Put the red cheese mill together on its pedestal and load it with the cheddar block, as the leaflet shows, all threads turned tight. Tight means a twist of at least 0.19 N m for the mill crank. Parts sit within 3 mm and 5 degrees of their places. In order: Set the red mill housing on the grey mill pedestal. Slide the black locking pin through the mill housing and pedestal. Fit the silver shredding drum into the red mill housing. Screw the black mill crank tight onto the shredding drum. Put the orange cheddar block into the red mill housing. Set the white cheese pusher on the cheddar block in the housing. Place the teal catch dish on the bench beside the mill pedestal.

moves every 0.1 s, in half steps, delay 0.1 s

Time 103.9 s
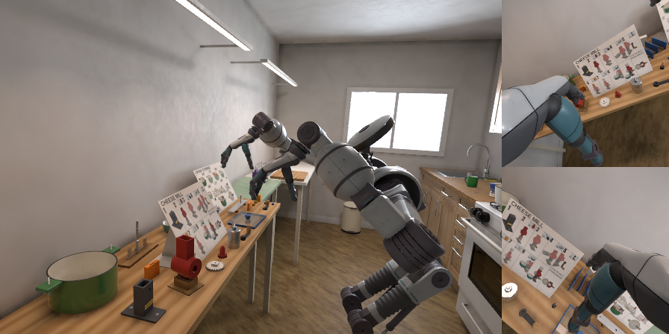C510 R486560629501600500401501511119t521486652i530630654m506630655e564545722 L525567515499600500599501489119t521514652i530370654m506370654e614579442

hold
R500496500 L500496500
R502486500e491514493 L500488500e494496503
R502474500e487518487 L502476500e492488505
R500464500e486508485 L502464500e492478505
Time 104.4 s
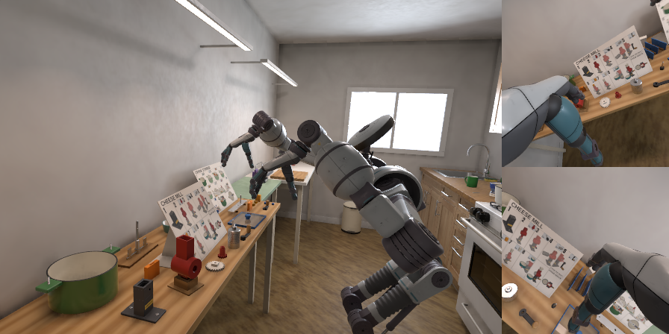C510 R487558629501600500401501511119t521486652i530630654m506630655e564546721 L525565515499600500599501489119t521514652i530370654m506370654e613579442

R500454500500500502500e490492485 L500456500e492468505
R502446500e492484485 L500446500500500502500e489464507
R502440500e492476481 L502440500e481466510
R500450500e494476485 L502450500e487470507
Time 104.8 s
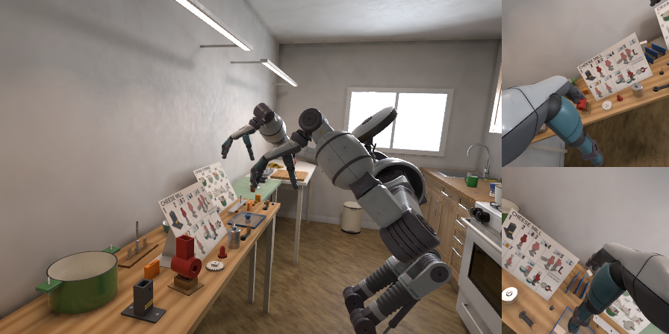C510 R487545629500600500401500511119t521486652i530630654m506630655e561544717 L526553515498600500599502489119t521514652i530370654m506370654e610571444

R500456500e499476488 L500458500e492466505
R500464500e499476490 L500464500e496468504
R502460500e501474490 L502460500e498466504
R502456498e503468490 L500456500e502458502
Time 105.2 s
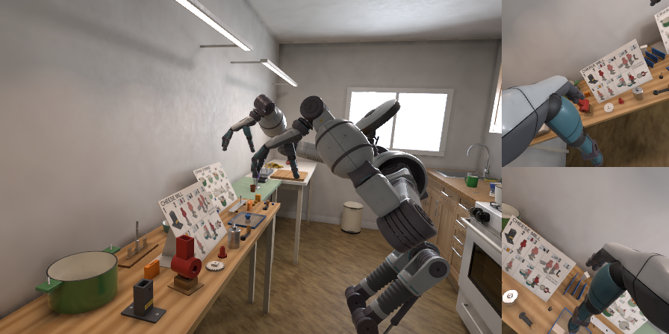C510 R487536629500600500401500511119t521486652i530630654m506630655e561538715 L526544515499600500599502489119t521514652i530370654m506370654e609564445

R502452500e503464490 L500452500e502454502
R502456500e505468491 L502458500e502460502
R500458500500500502500e505470489 L502458500500500502500e502462504
R500456500e507466489 L500456500e504458504
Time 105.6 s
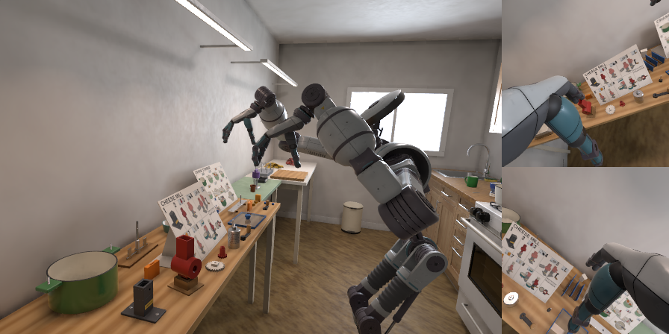C510 R487528629500600500401500511119t521486652i530630654m506630655e562533713 L526535515498600500599502489119t521514652i530370654m506370654e609557445

R500452500e509462489 L500452500e504452504
R502456500e509464487 L502456500e506454503
R502460500e511466487 L502458500e508456503
R500458500e512466485 L500458500e507456505
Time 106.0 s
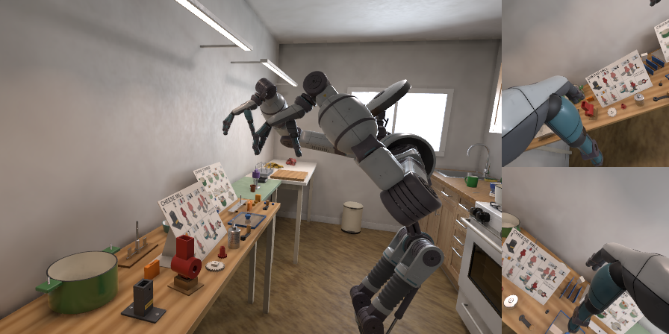C510 R488517629499600500401499511119t521486652i530630654m506630655e564524710 L526524515498600500599502489119t521514652i530370654m506370654e610546446

R498458500e514466482 L498460500e507456505
R498468500e516474482 L498468500e509460505
R498482500500500498500e518482482 L498478500500500498500e513464505
R496492500e516494480 L496488500e513474505
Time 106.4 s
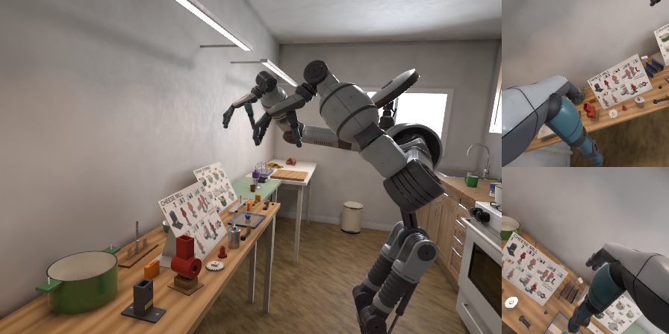C510 R487509629499600500401500511119t521486652i530630654m506630655e567518706 L526517515498600500599502489119t521514652i530370654m506370654e612537447

R492506501500500498500e506512483 L494502501500500498500
R494516501e497518490 L496510500
hold
hold
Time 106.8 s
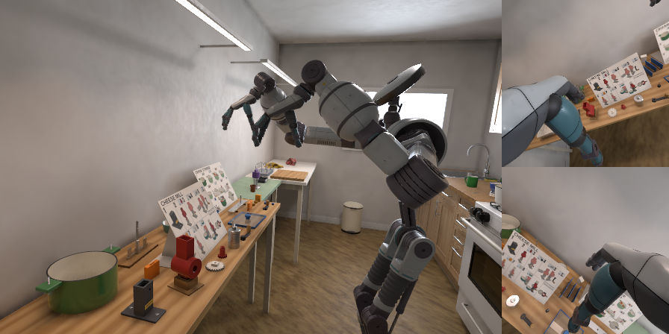C510 R486512629501600499401501511119t521486652i530630654m506630655e568521704 L525519515500600500599500488119t521514652i530370654m506370654e613536448

R504486500
hold
B500501500
L498498500 B501503499
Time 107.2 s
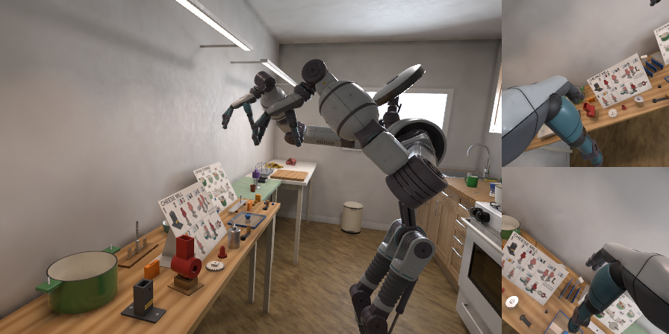C510 R487511629500600499401500511119t521486652i530630654m506630655e568520704 L526517515499600500599501489119t521514652i530370654m506370654e613536448

B501506499
B502509498
B503512498
B503514497
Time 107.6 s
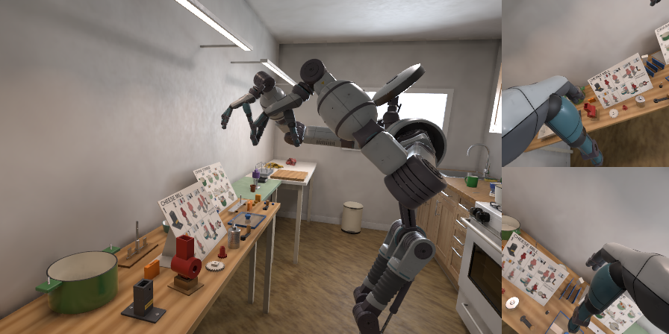C510 R485511628501600499401501511119t521486652i530630654m506630655e568520702 L524518513499600500599501488119t521514652i530370654m506370654e612536446

B503516497
B504519496
B505521496
B506524496
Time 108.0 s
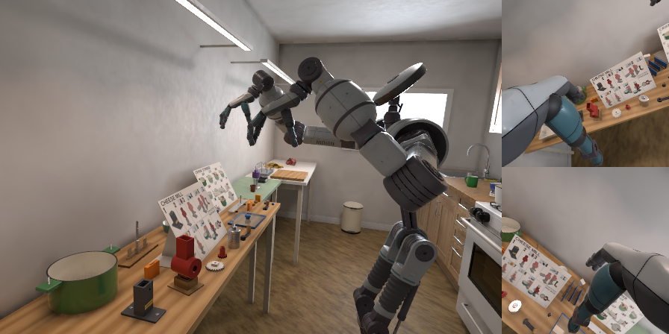C510 R484511622500600499401500512119t521486652i530630654m506630655e566520697 L521517507499600500599501487119t521514652i530370654m506370654e608536440

B506526495
B506528494
B506529494
L502498500 B507531494
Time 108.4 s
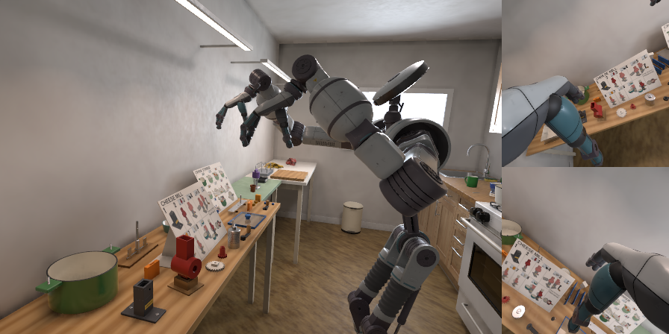C510 R480511614500600499401501514119t521486652i530630654m506630655e564520688 L515518499499600500599501486119t521514652i530370654m506370654e602536430

B508533494
B508535493
B508536493
B508537493
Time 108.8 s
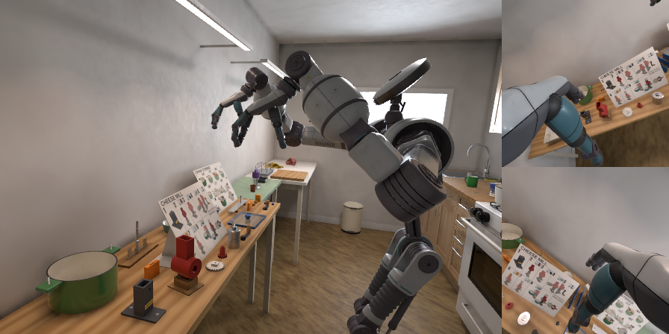C510 R474511603500600499401500516119t521486652i530630654m506630655e560520673 L507518487499600500599501483119t521514652i530370654m506370654e591536415

B509538493
B509539492
B509540492
B509541492
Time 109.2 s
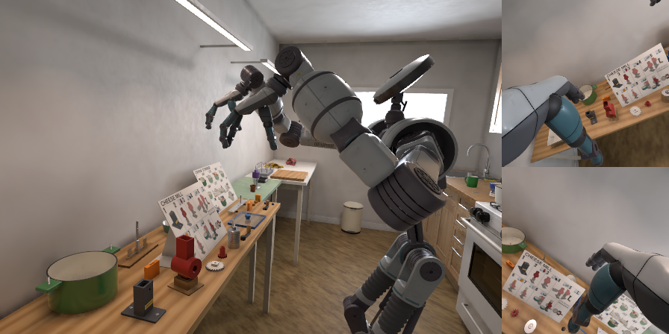C510 R470510593500600499402500518119t521486652i530630654m506630655e557520663 L500517476499600500598501481119t521514652i530370654m506370654e584536404

B509541492
B509540492
B509540492
B509540492
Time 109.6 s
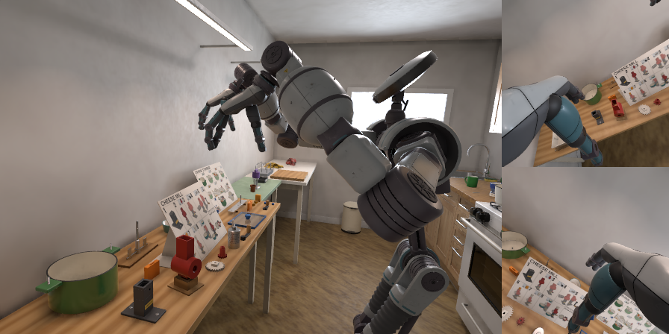C510 R463511579500600499402500520119t521486652i530630654m506630655e551520646 L490517461499600500598501479119t521514652i530370654m506370654e571536386

B509540492
B509539492
B509539493
B509538493
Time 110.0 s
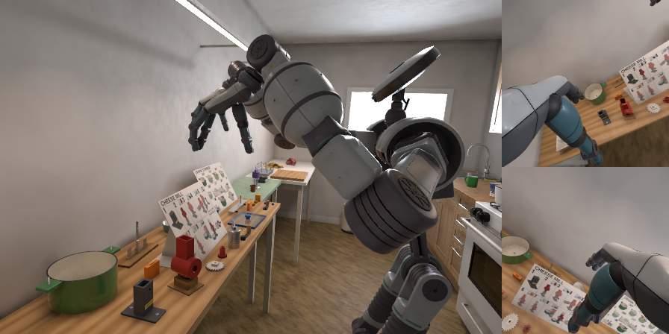C510 R456511568500600499403500523119t521486652i530630654m506630655e547520632 L481517450499600500597501477119t521514652i530370654m506370654e560536372

B508536493
B508535493
B508533493
B507532494
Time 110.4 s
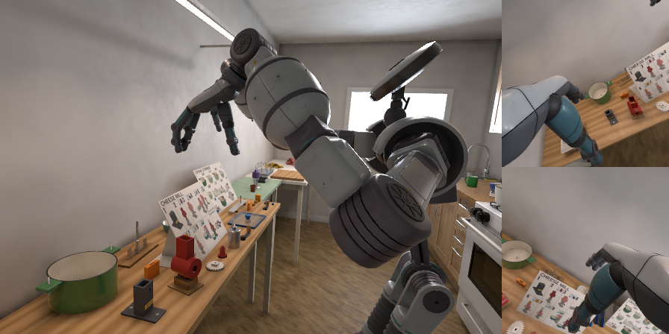C510 R450511558500600499403500525119t521486652i530630654m506630655e542520621 L473517439499600501597501474119t521514652i530370654m506370654e550536360

B507530494
B506528494
B506526495
B505524496
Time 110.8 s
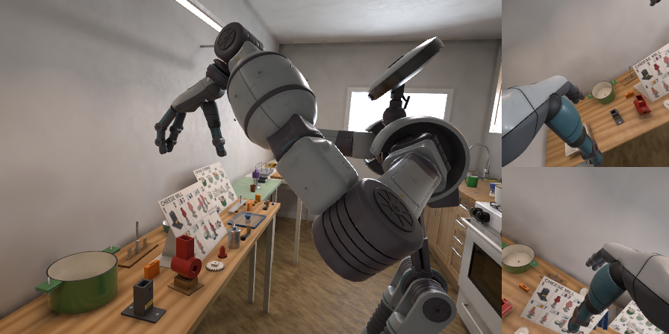C510 R445511550500600499404500526119t521486652i530630654m506630655e538520611 L466518431499600501596501473119t521514652i530370654m506370654e542536351

B505522496
B504520496
B504517496
B503514497
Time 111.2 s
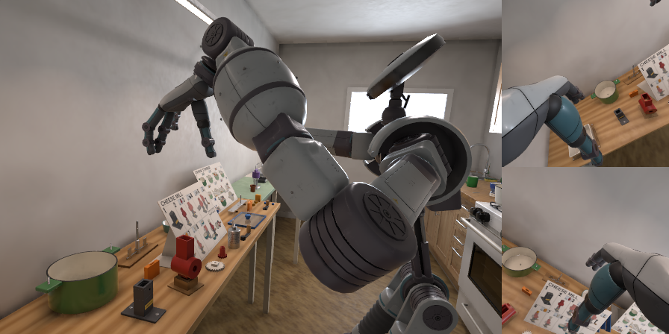C510 R442511544500600499404500528119t521486652i530630654m506630655e535520604 L461517425499600501596501472119t521514652i530370654m506370654e536536344

B503512498
B502509498
B502507499
hold
